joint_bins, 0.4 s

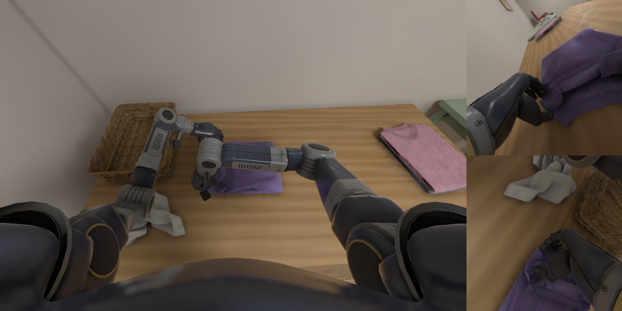R joints 1 56 -85 91 55 -80 -3, 323 90 851, 3 -38 -93, 2 93 -38, 39, tips 15 20 124, 21 74 125, 4 74 125, -13 75 122, -28 77 109. L joints 26 38 -36 65 71 -83 -74, 531 92 851, 2 -26 -97, -16 95 -26, 40, tips 15 -20 125, 21 -74 125, 4 -74 125, -13 -75 121, -28 -77 109. Torso joints 597. Base. Head 0 58. Camera 103 1 1443, 53 0 -85, 0 -100 0

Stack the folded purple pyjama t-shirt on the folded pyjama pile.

135 115 132 131 123 156 119 130 128 125 128 128 131 128 128 131 128 128 131 128 128 131 128 135 134 120 136 108 117 139 128 128 131 128 128 125 128 128 126 128 128 125 128 128 125 128 128 128 128 128 128 128
